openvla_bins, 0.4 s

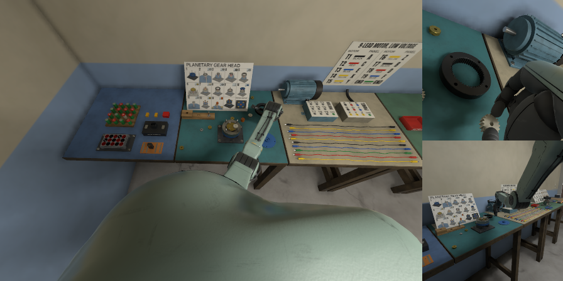R 361 -133 994, 3 48 88, 62 -69 36, 9, tips 22 36 129, 24 74 131, 8 53 80, -14 49 71. Base. Camera 1712, 0 -51 -86

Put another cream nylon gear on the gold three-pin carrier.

73 120 88 128 106 91 0 128 128 128 128 128 129 128 129 126 128 129 126 128 128 128
